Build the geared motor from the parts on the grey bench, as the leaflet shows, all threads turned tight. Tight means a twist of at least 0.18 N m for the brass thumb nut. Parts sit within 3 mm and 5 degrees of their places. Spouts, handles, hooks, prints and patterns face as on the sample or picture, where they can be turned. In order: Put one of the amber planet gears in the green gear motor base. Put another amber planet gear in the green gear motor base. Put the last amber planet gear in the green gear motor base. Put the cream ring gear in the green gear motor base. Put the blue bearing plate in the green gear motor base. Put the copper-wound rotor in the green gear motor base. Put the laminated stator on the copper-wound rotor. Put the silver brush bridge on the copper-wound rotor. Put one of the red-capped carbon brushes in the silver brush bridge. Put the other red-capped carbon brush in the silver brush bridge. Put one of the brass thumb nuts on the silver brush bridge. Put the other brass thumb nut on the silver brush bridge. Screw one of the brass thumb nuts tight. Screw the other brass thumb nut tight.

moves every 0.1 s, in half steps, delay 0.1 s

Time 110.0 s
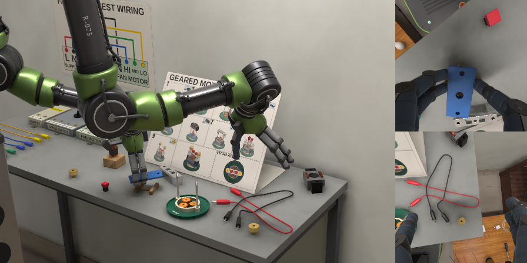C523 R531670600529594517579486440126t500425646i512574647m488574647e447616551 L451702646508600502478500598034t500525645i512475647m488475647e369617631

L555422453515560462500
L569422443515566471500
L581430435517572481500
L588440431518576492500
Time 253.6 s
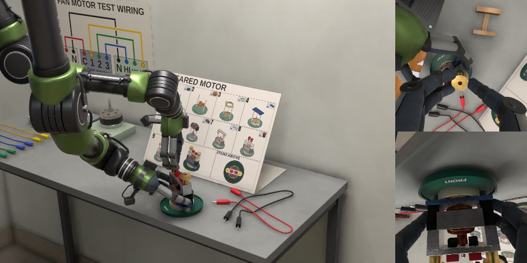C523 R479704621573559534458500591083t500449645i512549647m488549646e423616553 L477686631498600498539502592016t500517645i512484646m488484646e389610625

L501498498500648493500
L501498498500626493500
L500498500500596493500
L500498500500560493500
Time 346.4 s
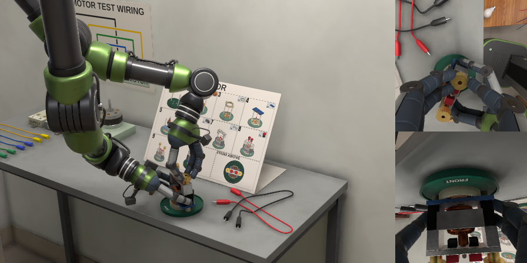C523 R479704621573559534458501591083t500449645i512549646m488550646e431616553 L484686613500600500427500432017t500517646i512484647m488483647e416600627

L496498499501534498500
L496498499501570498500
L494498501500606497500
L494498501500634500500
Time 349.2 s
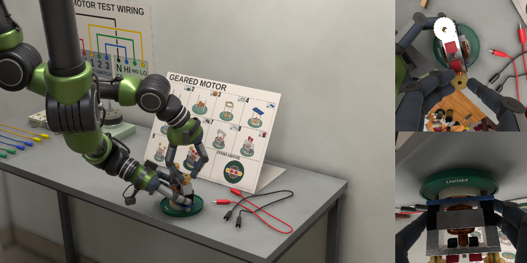C523 R479704621573559533458501591083t500449645i512549646m488550646e431616553 L485686614500600500599500511016t500517645i512483647m488484646e384614624

Lt500501500i500499500m500499500
Lt500503500i500497500m500497500
Lt500504500i500496500m500496500
Lm500496500
Lt500503500
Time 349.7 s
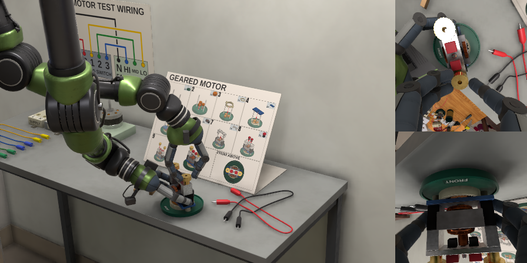C523 R479704621573559534458501591083t500449645i512549646m488550646e431616553 L485686614500600500599500510023t500521646i512480647m488481646e384614624

hold
Lm500499500
Lt500501500m500499500
L498498499500490500500
L497494500500468500500
L499492502499436502500
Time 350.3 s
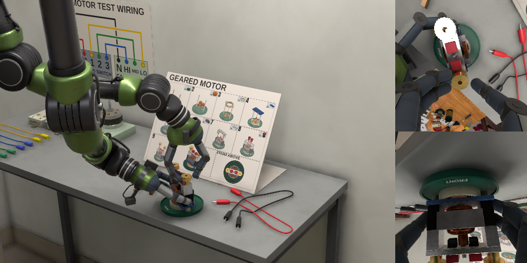C523 R479704621573559534458501591083t500449645i512549646m488550646e431616553 L485686614500600500599500512028t500523646i512478647m488478646e384614624

L499494502499402502500
L500496503502374501500
L500498503503356500500
L500496503503348500500
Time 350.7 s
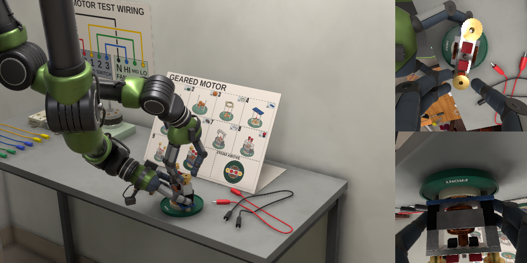C523 R479704621573559534458501591083t500449645i512549646m488550646e431616553 L485686614499600499581502559028t500523646i512478647m488478646e387613622

L499496502503344500500
L498496503503342500500
L496496502504342501500
L494496501503342502500
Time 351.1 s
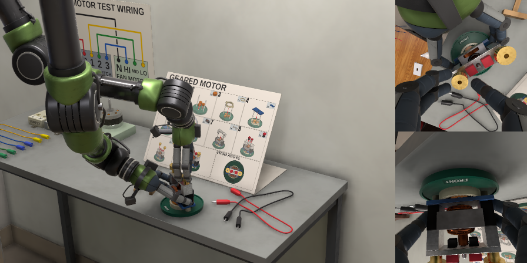C523 R479704621573559534458501591083t500449645i512549646m488550646e431616553 L485686614500600498512501599028t500523646i512478647m488478646e400609618

L494494498503342502500
L493494500500342503500
L494494498500342503500
L493496500500342503500
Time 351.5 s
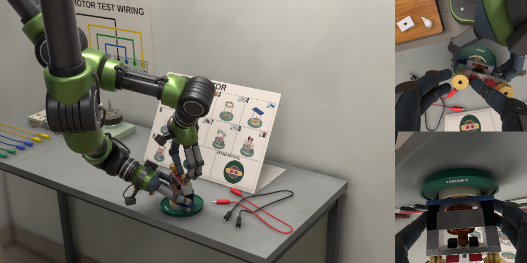C523 R479704621573559534458501591083t500449645i512549646m488550646e431616553 L485686614501600499434501575028t500523646i512478647m488478646e414601617

L494496498500342503500
L496496499499342504500
L497496498499342504500
L497496498498342503500
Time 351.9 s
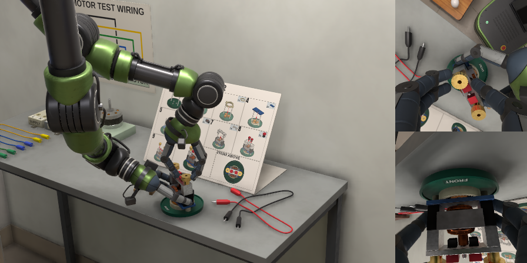C523 R479704621573559534458501591083t500449645i512549646m488550646e431616553 L484686614502600500400502502028t500523646i512478647m488478646e422596621

L495498496498342503500
L498498496499342502500
L498498496499342502500
L498498496499342502500
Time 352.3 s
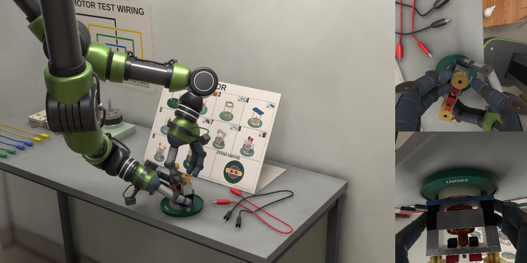C523 R479704621573559534458501591083t500449645i512549646m488550646e431616553 L485686613501600501432501427028t500523646i512478647m488478646e416601626

L500496497497342500500
L500498497497342500500
L500498497497342500500
L500498500497344500500
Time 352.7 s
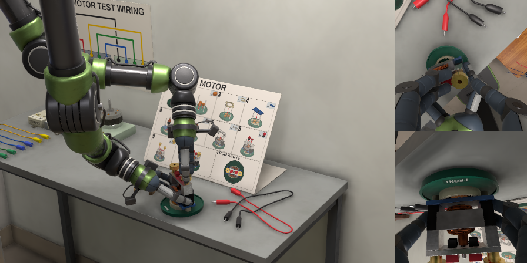C523 R479704621573559534458501591083t500449645i512549646m488550646e431616553 L485686613500600502509502400028t500523646i512478647m488478646e402609628

L500500500498346499500
L500500500500354497500
L498502499500374497500
L500502497498402496500
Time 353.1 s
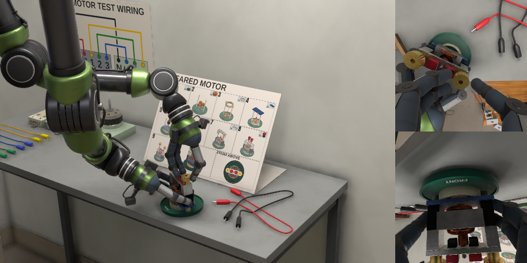C523 R479704621573559534458501591083t500449645i512549646m488550646e431616553 L485686614498600501578502438028t500523646i512478647m488478646e389613627

L500500497498440496500
hold
L498500499501488498500
L498500499
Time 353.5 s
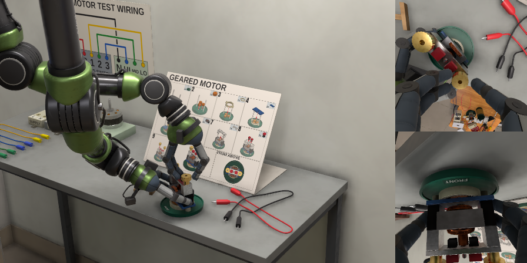C523 R479704621573559534458501591083t500449645i512549646m488550646e431616553 L485686614500600499594500467028t500523646i512478647m488478646e384614626

hold
hold
hold
L500502500502500507500t500495500i500506500m500504500
L500506500505500514500
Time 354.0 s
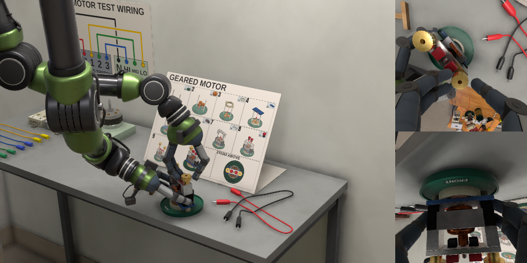C523 R479704621573559534458501591083t500449645i512549646m488550646e431616553 L485686614500600500595500468028t500523646i512478647m488478646e384614626

L500506500505500514500t500495500i500506500m500504500
Lt500495500i500506500m500504501
Lt500499500i500501500m500504501
Lt500499500i500502499m500501500
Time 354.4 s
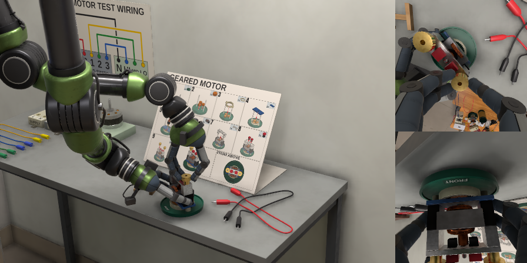C523 R479704621573559534458501591083t500449645i512549646m488550646e431616553 L486687614494600502595506469019t500518646i512483647m488482647e388613625

Lt500486494i500512495m500510496
L498500499500502500500t500474487i500521491m500519491
L498500499500510500500t500466479i500528486m500526487
L498498499500522500500t500467480
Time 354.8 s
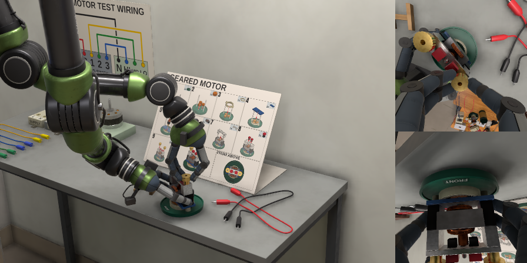C523 R479704621573559534458501591083t500449645i512549646m488550646e431616553 L485687614494600502595507468015t500517645i512485646m488484646e388613625

L498498499500540500500t500469482
L497498498498554499500
L497498498498564499500
L497498498498570499500
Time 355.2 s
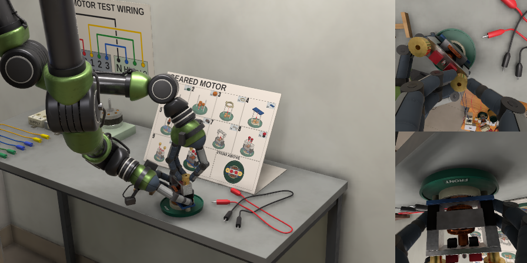C523 R479704621573559533458501591083t500449645i512549646m488550646e431616553 L486687614494600504588507453013t500515644i512486646m488484646e389613625

L497498498498572499500
L497498498498574499500
L497498498498574499500
L496496499498574499500
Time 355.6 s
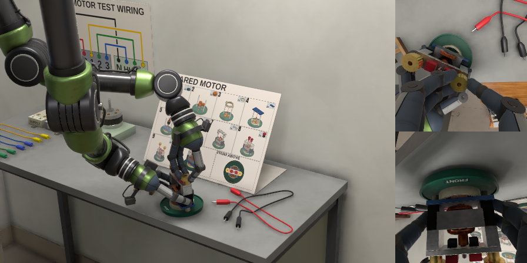C523 R479704621573559533458501591083t500449645i512550646m488550646e431616553 L485687614495600505566507425013t500515644i512486646m488484646e392612626

L496496499500572500500
L496496499500570500500
L496498499500562500500
L497498500498550499500
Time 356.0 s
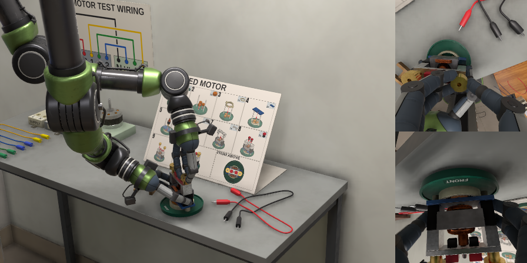C523 R479704621573559533458501591083t500449645i512550646m488550646e431616553 L485687613498600507533507406013t500515644i512486646m488484646e396611627

L497498500498534499500
hold
hold
hold
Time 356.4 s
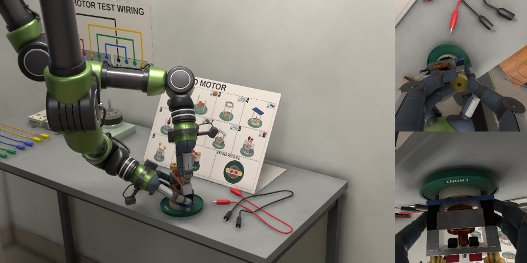C523 R479704622573559533459501591083t500449645i512550646m488550646e431616553 L485687613499600507513507401013t500515644i512486646m488485646e399610627

hold
hold
Rt500515500i500487500m500487500 Lt500483493i500514495m500514495
Rt500499500i500500501m500500501 Lt500501500i500501500m500501500
Rt500499500i500501500m500501500 Lt500501500i500499500m500499500
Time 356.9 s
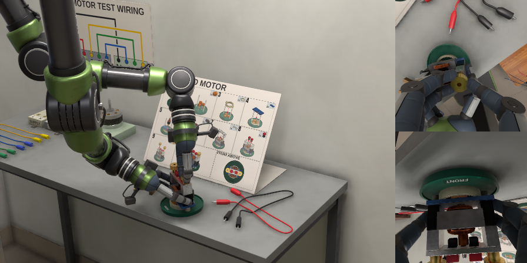C523 R479704622573559533459501591084t500449645i512550646m488550646e431616553 L485687613499600506511506401013t500516644i512486646m488484646e400609627

Rt500497500i500502500m500502500 Lt500502500i500497500m500497500
Rt500497500i500503500m500503500 Lt500502500i500496500m500496500
Rt500493500i500507500m500508500
Rt500491500i500509500m500510500 Lt500502499i500497499
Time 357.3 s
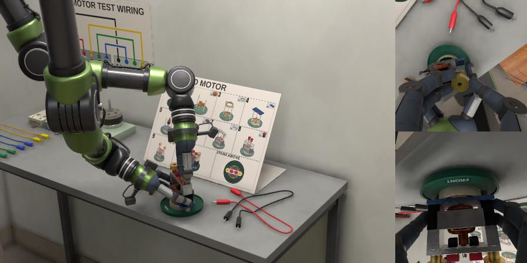C523 R479704621573559534458500591090t500446645i512553646m488553646e431616553 L485687613499600506511506401020t500519645i512483646m488481646e400609627

Rt500493500m500507500 Li500499499
Lt500501500i500498500m500499500
Ri500501500 L498498499t500501501i500498501m500499500
Lt500501501i500498501m500499500
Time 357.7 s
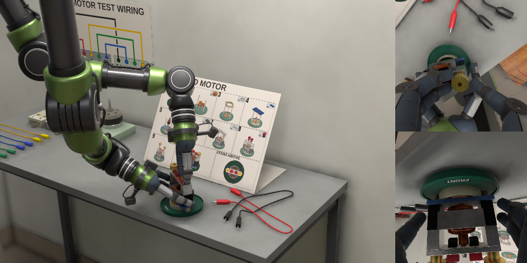C523 R479704621573559534458501591106t500438645i512561646m488561646e431616553 L485687613499600506511506401024t500521644i512480646m488480647e400609627

Lt500501501m500499500
Lt500501500i500499500m500499500
Lt500501500
L498496499i500499500
L497490500
L497476500
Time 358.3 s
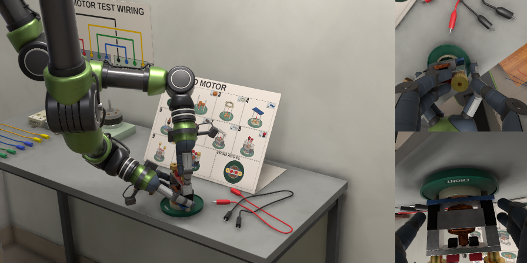C523 R479704621573559534458501591107t500437645i512561646m488561646e431616553 L485687613500600506511506401027t500523645i512478647m488478647e400609627

R494496498 L497460500
R488492496 L490450503499496489500
R482486491 L480448507492492471500
R473478487 L459450517487486455500
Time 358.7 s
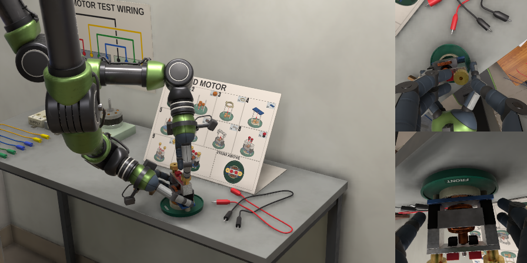C523 R479704621573559534458501591107t500437645i512561646m488561646e431616552 L485682614502600506512506401028t500523645i512478647m488478647e398610627

R461470482 L438448528483478447500
R450462479 L414446540484470452500
R444456475 L397452549486464466500
R442454473 L389462553489462481500
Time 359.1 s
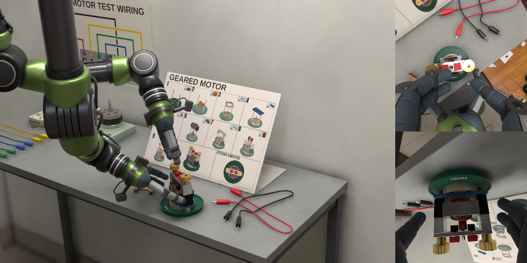C523 R473699619573559534458501591107t500437645i512561646m488561646e430616547 L476674618526596500523493403028t500523645i512478647m488478647e375616628

R447456474 L391476553490462493500
R454462478 L405486545492466497500
R465470483 L421494538492470497500
R477480487 L439498527495476496500
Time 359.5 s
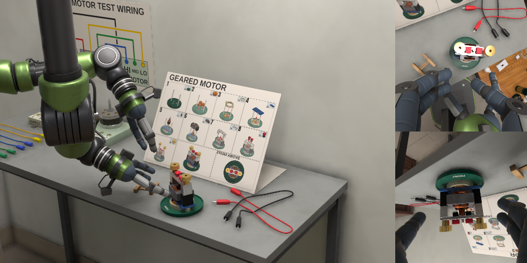C523 R465693615573559534458501591107t500437645i512561646m488561646e431617540 L460670626532595500540486410028t500523645i512478647m488478647e353616625

L458500518496482495500
L474500511498488496500
hold
hold
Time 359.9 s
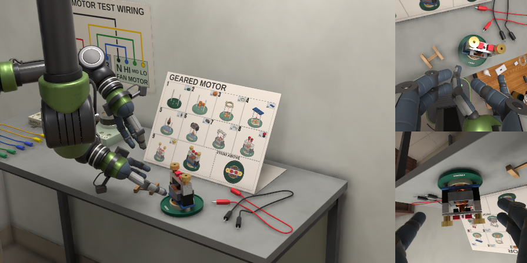C523 R463691614573559534458501591107t500437645i512561646m488561646e431617538 L454670629534594501549483414028t500523645i512478647m488478647e344614622

hold
hold
hold
hold
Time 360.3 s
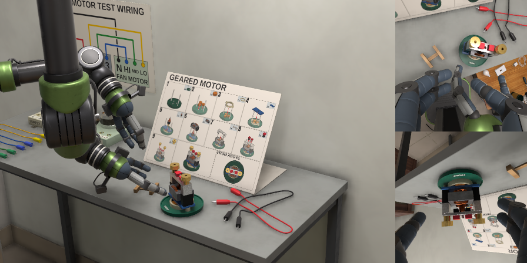C523 R463691614573559534458501591107t500437645i512561646m488561646e431617538 L454670629534594501549483415028t500523645i512478647m488478647e343614622

hold
hold
hold
hold
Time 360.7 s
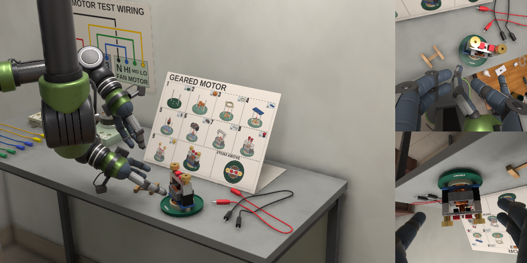C523 R463691614573559534458501591107t500437645i512561646m488561646e431617538 L453670629534594501549483415028t500523645i512478647m488478647e343614622

done
